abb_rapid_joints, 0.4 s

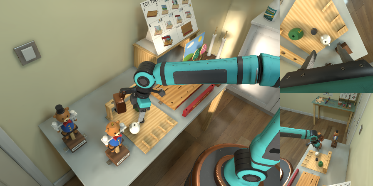R joints -37 -3 109 5 66 -35, 516 372 153, 5 15 -99, -94 34 0, 69. Camera 69 709 875, 54 -42 -73, -62 -79 0
MoveAbsJ [-37.3,-2.9,108.6,5.4,66.4,-34.5], vmax, fine, tool0;
g_MoveTo 69.1;

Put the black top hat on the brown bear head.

MoveAbsJ [-33.2,1.7,111.5,0.1,66.5,-43.5], vmax, fine, tool0;
